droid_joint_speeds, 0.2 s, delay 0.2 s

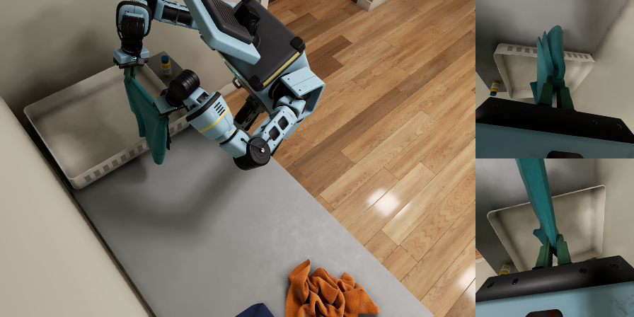R joints 141 27 -79 86 96 -103 -34, 552 -130 363, 26 3 -96, 96 8 27, 10. L joints 123 26 -55 94 -90 101 -20, 537 83 361, 27 -35 -90, 96 8 26, 9. Torso joints 387. Base. Camera 844 844 1367, -35 -40 -84, -81 58 6

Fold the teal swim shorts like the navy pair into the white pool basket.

[0.00, -0.01, 0.00, 0.00, 0.00, 0.00, 0.01, 0.95, 0.00, 0.01, 0.01, 0.01, 0.00, 0.00, 0.00, 0.95, 0.000, 0.027, -0.149, 0.00]
